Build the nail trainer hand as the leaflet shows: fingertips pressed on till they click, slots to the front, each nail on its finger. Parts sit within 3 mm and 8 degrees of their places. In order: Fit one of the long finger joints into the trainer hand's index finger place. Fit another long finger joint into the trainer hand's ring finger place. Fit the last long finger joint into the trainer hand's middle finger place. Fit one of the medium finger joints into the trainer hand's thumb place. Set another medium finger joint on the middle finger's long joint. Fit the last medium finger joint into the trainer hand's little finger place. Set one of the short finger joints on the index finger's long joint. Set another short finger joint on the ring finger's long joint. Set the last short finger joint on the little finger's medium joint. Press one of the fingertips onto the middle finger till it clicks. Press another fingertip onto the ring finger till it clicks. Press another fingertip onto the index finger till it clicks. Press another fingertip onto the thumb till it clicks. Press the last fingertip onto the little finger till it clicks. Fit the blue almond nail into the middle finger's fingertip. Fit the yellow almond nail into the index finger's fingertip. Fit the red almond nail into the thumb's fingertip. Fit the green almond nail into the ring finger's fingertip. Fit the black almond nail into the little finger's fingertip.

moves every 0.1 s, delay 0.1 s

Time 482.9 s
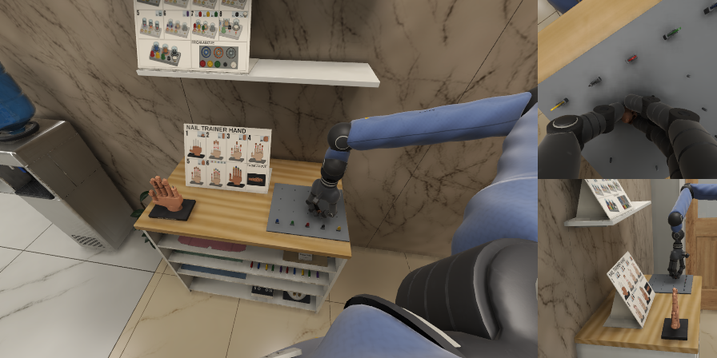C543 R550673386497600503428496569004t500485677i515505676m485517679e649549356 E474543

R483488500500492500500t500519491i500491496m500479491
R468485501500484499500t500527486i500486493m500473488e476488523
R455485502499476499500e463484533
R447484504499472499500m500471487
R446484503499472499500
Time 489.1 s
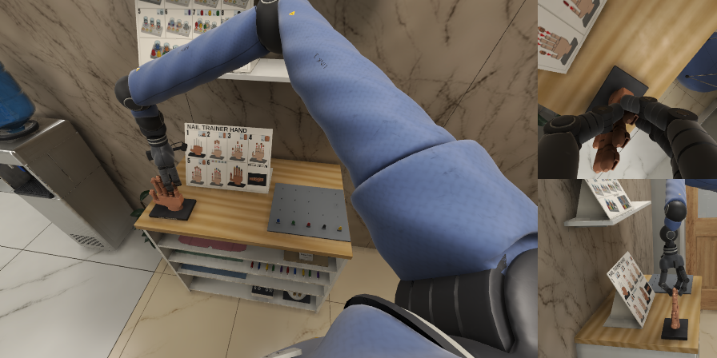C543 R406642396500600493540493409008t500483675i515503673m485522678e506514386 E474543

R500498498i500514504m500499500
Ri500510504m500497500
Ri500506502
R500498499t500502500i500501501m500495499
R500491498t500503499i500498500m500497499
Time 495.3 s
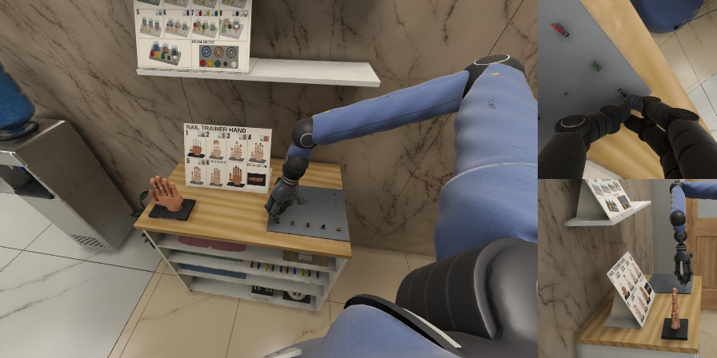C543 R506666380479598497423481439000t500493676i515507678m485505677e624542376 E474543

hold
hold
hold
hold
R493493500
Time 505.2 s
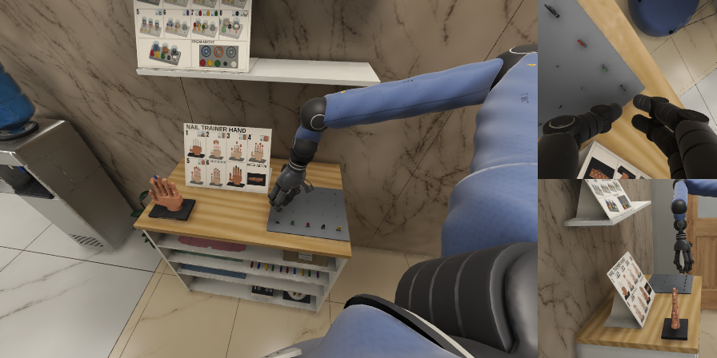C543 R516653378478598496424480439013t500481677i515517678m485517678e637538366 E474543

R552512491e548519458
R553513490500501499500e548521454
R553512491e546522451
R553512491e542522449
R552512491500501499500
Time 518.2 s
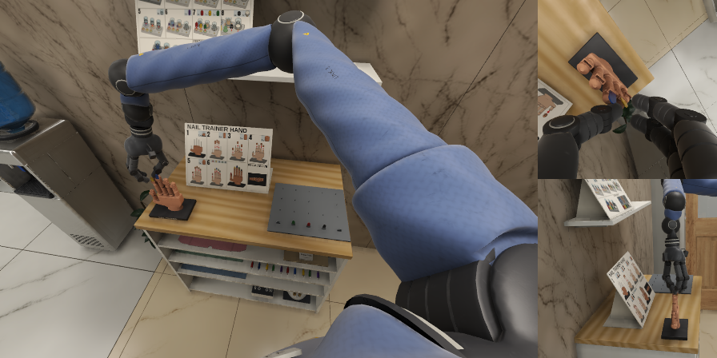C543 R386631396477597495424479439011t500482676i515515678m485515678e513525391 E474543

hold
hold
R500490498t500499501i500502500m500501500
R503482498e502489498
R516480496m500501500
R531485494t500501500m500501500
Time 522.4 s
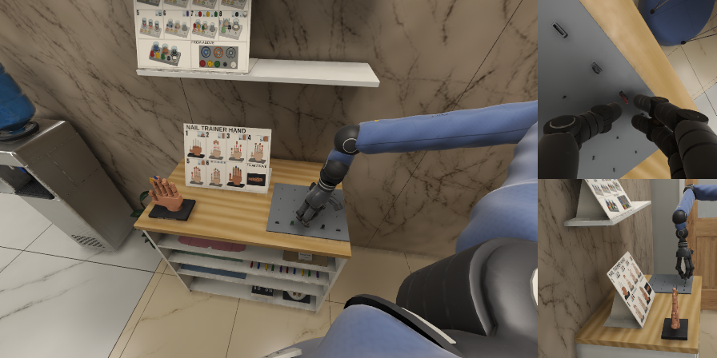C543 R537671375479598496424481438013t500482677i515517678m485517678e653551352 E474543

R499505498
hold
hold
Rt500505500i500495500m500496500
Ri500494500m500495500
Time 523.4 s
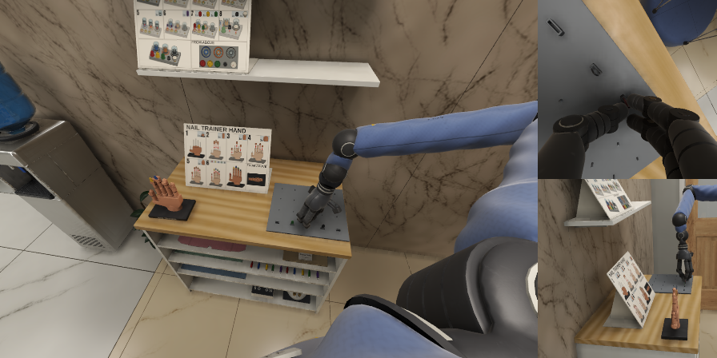C543 R537673375479598497424481438000t500490677i515508679m485509678e653552352 E474543

R499497499t500507497i500494497m500495498
R499495499t500508497i500493498m500494498
R500491499
R500488499
R499484499e505494495
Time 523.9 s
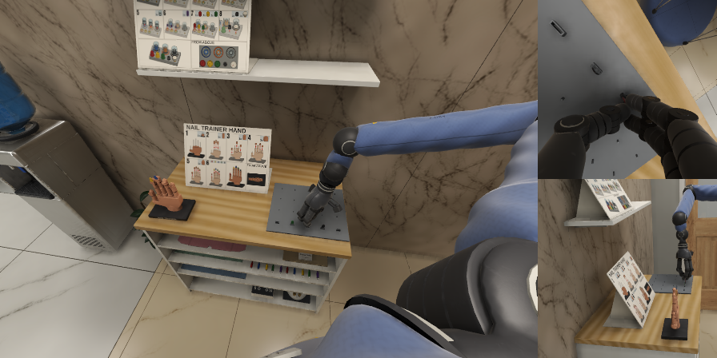C543 R537670375479598497424481438000t500493676i515507678m485506677e653551352 E474543

R499482499i500494497
R499487499
hold
hold
R500499499
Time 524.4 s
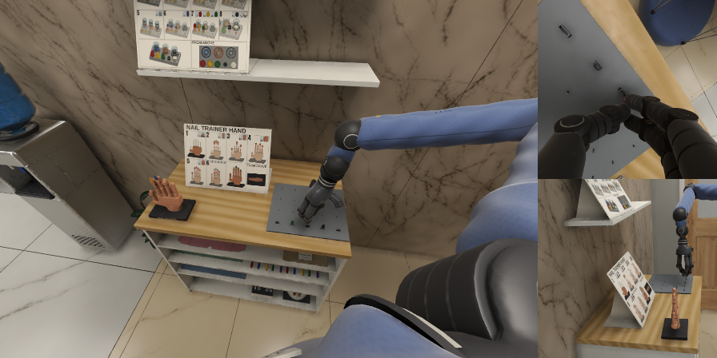C543 R537666375479598497424481438000t500493676i515506678m485506677e654549351 E474543

R499498499
R493493499
R485489501
R470486503
R457484505
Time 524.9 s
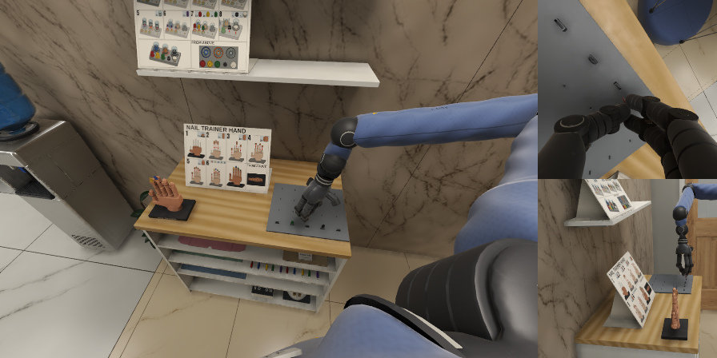C543 R532663376479598497423481438000t500493676i515506678m485506677e651549354 E474543

R449483506500499500500e460484537
R448483506e458483535
R448482506e456486533
R448482506e457488530
R448482506500499501500e455487527
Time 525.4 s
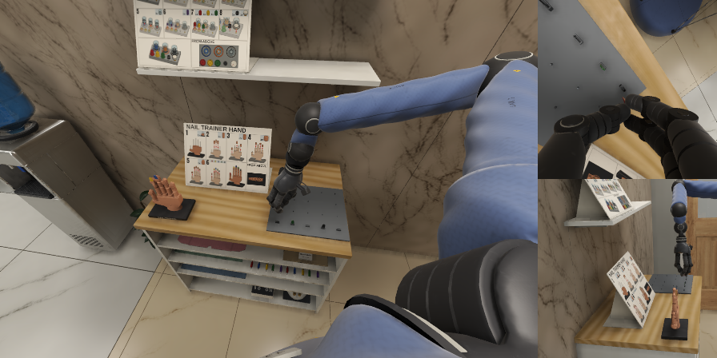C543 R503653380479598496424481438000t500493676i515506678m485506677e624539376 E474543

R448483507e453488525
R448482506500499500500e454489523
R448483506e453490521
R448483506e454491518
R448482506500499501500e454490515
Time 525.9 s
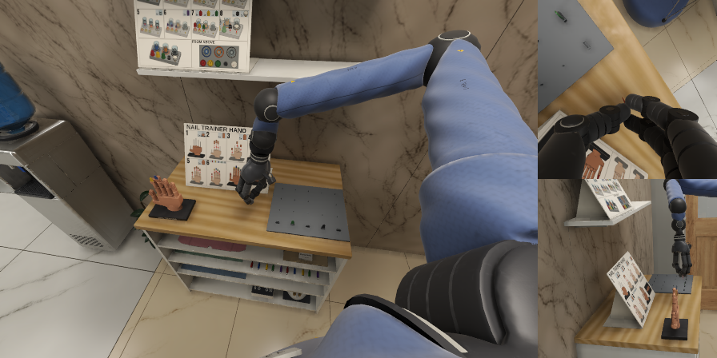C543 R475645384479598496425481437000t500493676i515506678m485506677e596532389 E474543

R449483506e455489512
R448482507
R448482506
R448482506
R448483506500499500500e453491506
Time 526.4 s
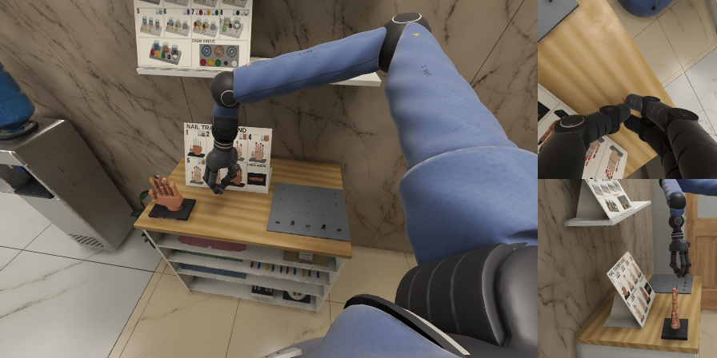C543 R448635388479598495425481436000t500493676i515506678m485506677e570525394 E474543

R448483506e452490504
R448483507e453492502
R448483507501500501500e454493500
R448482506501499501500
R448482506
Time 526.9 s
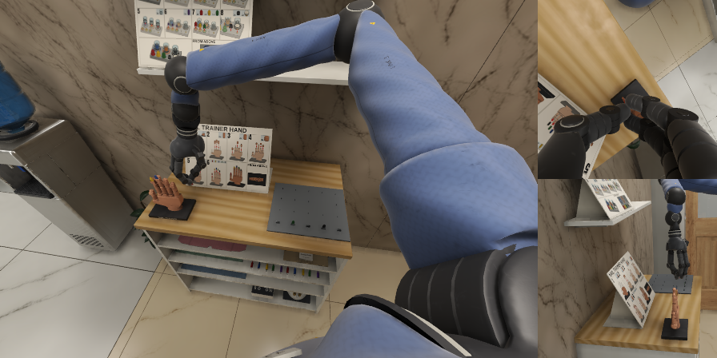C543 R423628391479598494426481435000t500493676i515506678m485506677e549521395 E474543

R448483506
R448483506
R449485506e451495491
R450489506501499501500e451495489
R454503505
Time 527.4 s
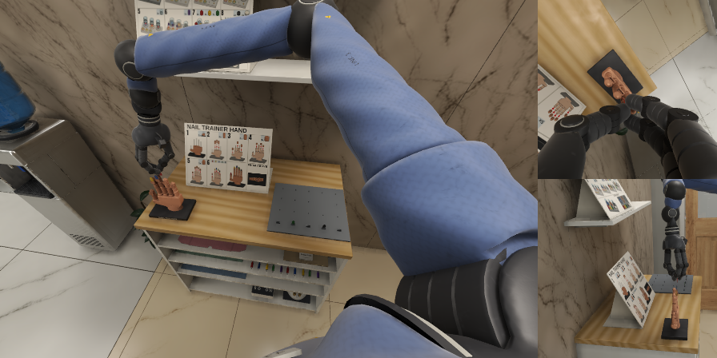C543 R395620395479598494427481435000t500493676i515506678m485506677e523517391 E474543

R460519504
R470533503
R480538502501500500500
R489534500
R495523499
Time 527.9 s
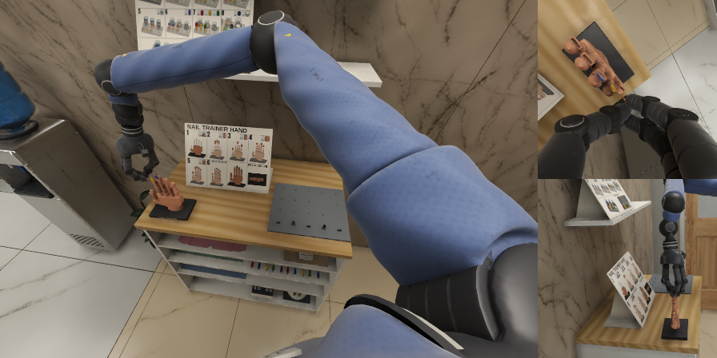C543 R378635397480598494427481434000t500493676i515506678m485506677e502527387 E474543

R499510499
R500503498
hold
hold
R499502499499501500500
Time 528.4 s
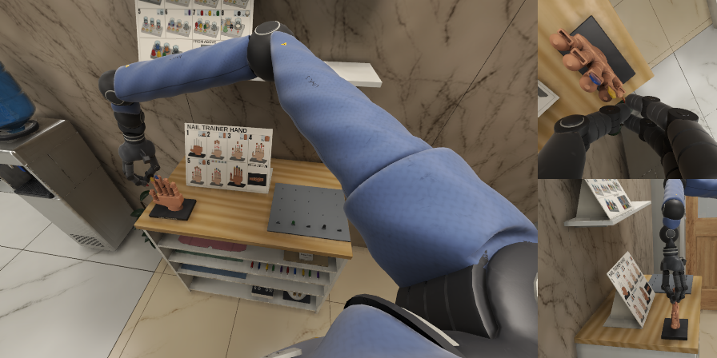C543 R377638398479598494427481434000t500493676i515506678m485506677e501529388 E474543

R500506499498501500500
R500509498498501501500e499508501
R500511498
R500512499
R500513499
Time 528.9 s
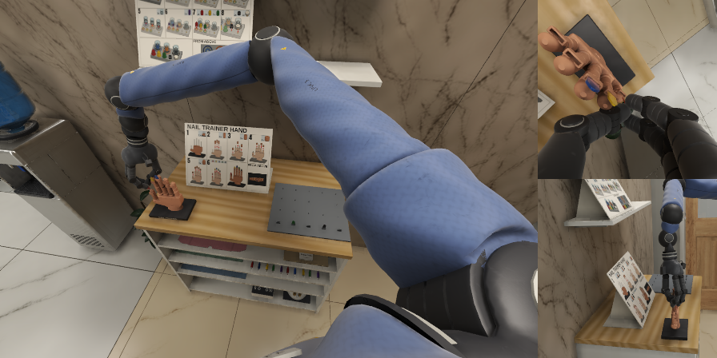C543 R377643397478597492427479435000t500493676i515506678m485506677e501531388 E474543

R499510498
R499508498
R499505499
R500503499500501500500
hold
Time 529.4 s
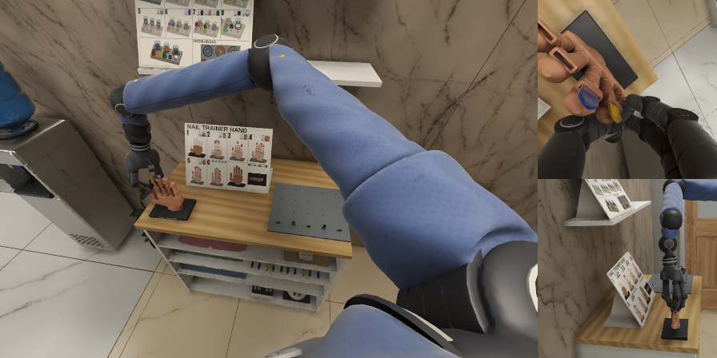C543 R377648398478597492427478436000t500493675i515506678m485506677e501535389 E474543

hold
Rt500503499i500495498m500498499
Rt500501500i500498500m500499500
Rt500499500i500501500m500501500
Rt500498500i500502500m500502500
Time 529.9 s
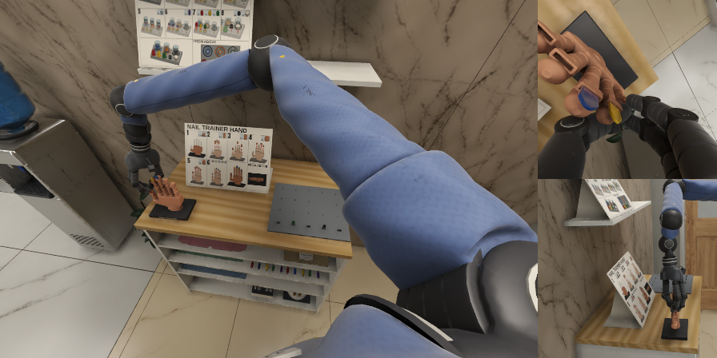C543 R377648398478597492426478436000t500493676i515507678m485506677e501536389 E474543

Rt500496500i500503500m500503500
Rt500495501i500504500m500504500
Rt500491501i500507499m500506500
Rt500489502i500506500m500505501
Rt500488502i500503500m500504501
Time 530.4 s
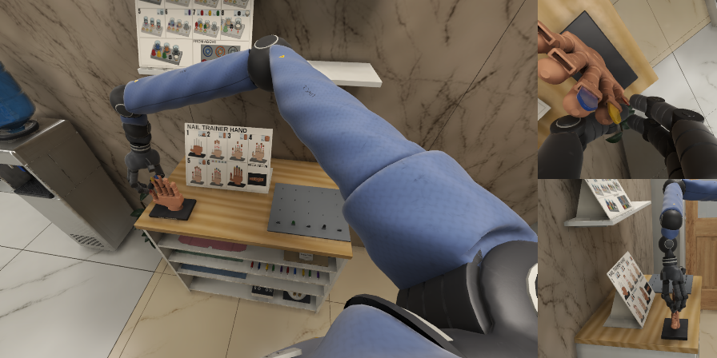C543 R377648398478597492426478436003t500488675i515514678m485513677e501536389 E474543

Rt500490503
Rt500498501
Rt500502500
Rt500504499
hold
hold
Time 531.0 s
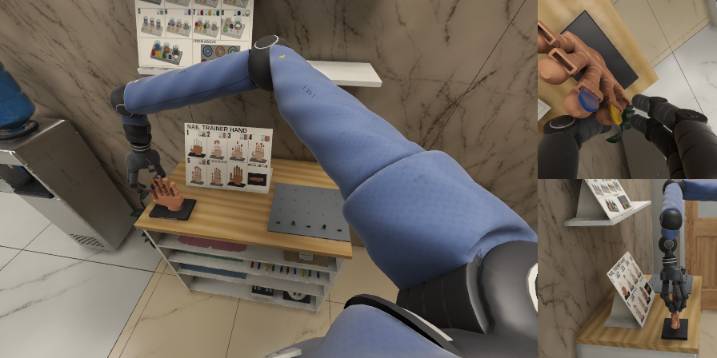C543 R377648398478597492426478436009t500483676i515515678m485514678e501536389 E474543

hold
R500499500t500503500i500496500m500497500
Rt500504500m500496500
Ri500495500
Rt500504500i500495500m500496500
Rt500504500i500495500m500496500
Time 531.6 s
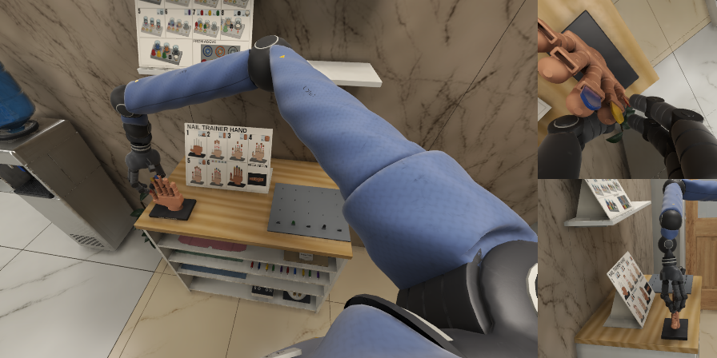C543 R378648398478597492426478436000t500487676i515510678m485510678e501536389 E474543

Rt500504500m500496500
Rt500503500
Rt500501500i500501500m500501500
Rt500496500i500505500m500505500
Rt500494500i500507500m500508500
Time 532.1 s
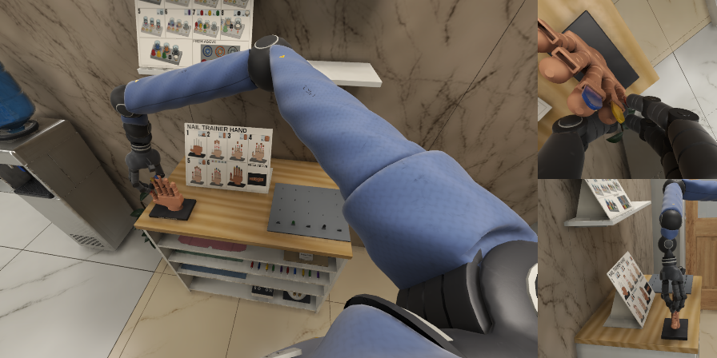C543 R378648398478597492426478436000t500490677i515508678m485508678e501536389 E474543

R499499499t500494500i500507500
Rt500495500i500504500
Rt500498500
hold
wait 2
R500490498t500499500i500502500m500502500
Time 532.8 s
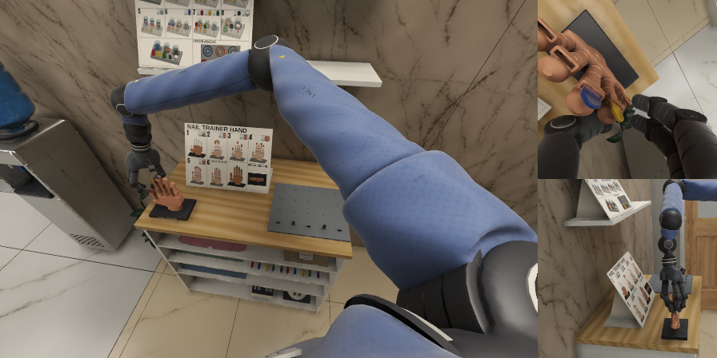C543 R377648398478597492426478436010t500483677i515515678m485515678e501536389 E474543

R500480498
R500471499
R502467498501499499500
R512464497502493499500e507474498
R523463494503486499500e516468499
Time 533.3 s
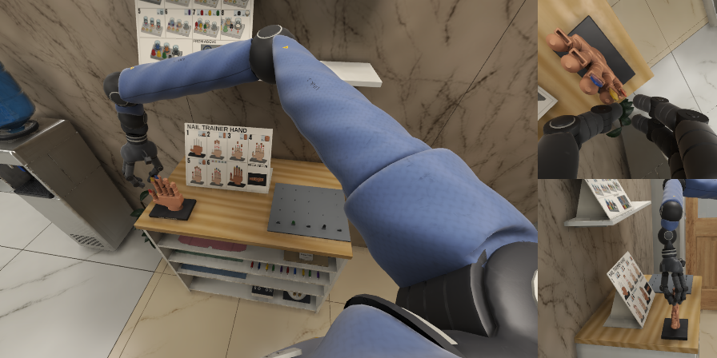C543 R378636398479597493427479435013t500482677i515517678m485517678e504526388 E474543

R538469493505478498500
R548479490506471497500
R551492490506469497500
R550504490505470497500
R550512490505469496500e528487502
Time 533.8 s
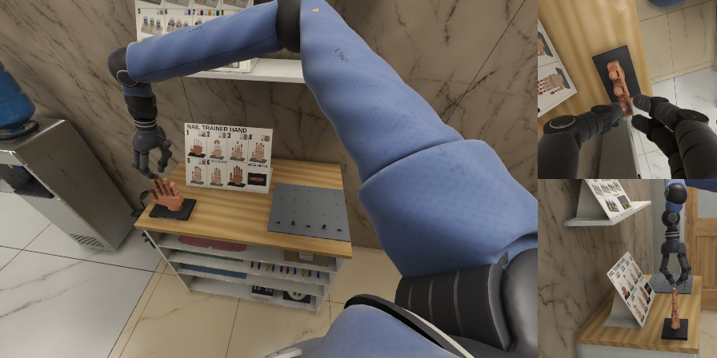C543 R398625395484599495459488410013t500482677i515517678m485517678e518513389 E474543

R552516490505468496500e526485500
R552516489504468496500e527489501
R553517489503468496500e527493501
R553517489503467496500
R553517489503467495500
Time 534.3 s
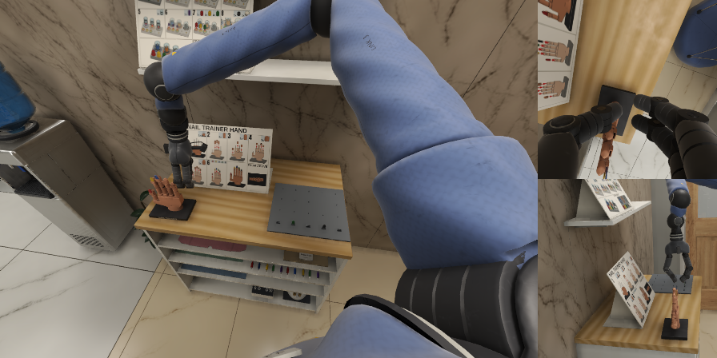C543 R429634390493600497522498402013t500482677i515517678m485517678e537505390 E474543

R553516490502468495500
R552516489502468496500
R553516489501468496500e529505502
R553516490501468495500e531512504
R552517490500468495500e530514504
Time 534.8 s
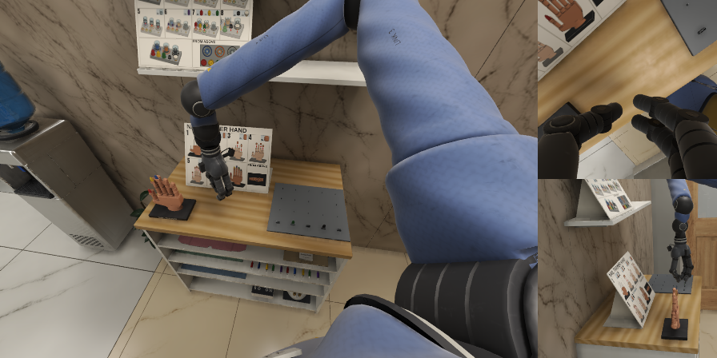C543 R455643385500600499570499428013t500482677i515517678m485517678e550504390 E474543

R552517489499467495500e535522505
R552517489499467494500e533520504
R553517489499468494500e529511500
R552516489498468495500e532514499
R552516489497468494500e536522500
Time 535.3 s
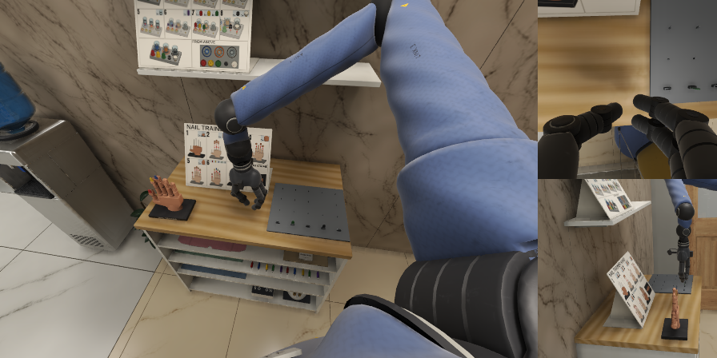C543 R487654380510599501599490487013t500482677i515517678m485517678e571513391 E474543

R553517490497468494500e534519498
R552517490497468494500
R550516489496469494500
R548515490496471494500
R536514492496478496500
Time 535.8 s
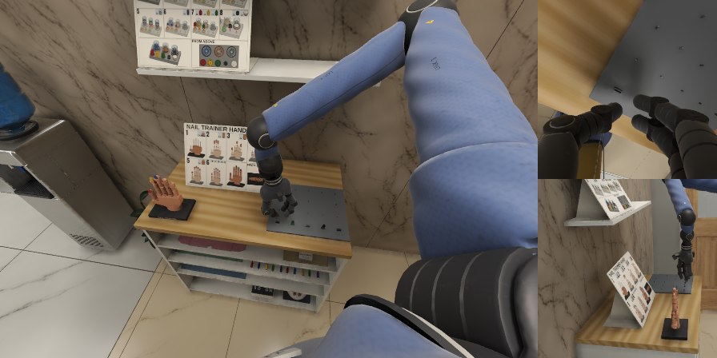C543 R515663375519598503588482545013t500482677i515517678m485517678e588520389 E474543

R522511495498486497500
R509506497499493498500
hold
hold
hold
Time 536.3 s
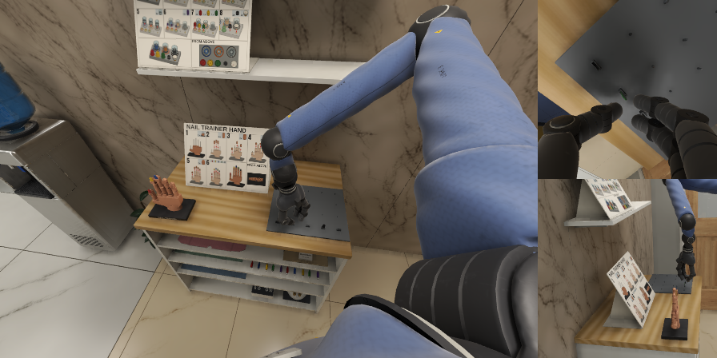C543 R523668374521598504577481561013t500482677i515517678m485517678e591522389 E474543

R499504499
R499510500e502515503
R499512499500499500500e505521503
R499510499e506520501
R499506499e505513500
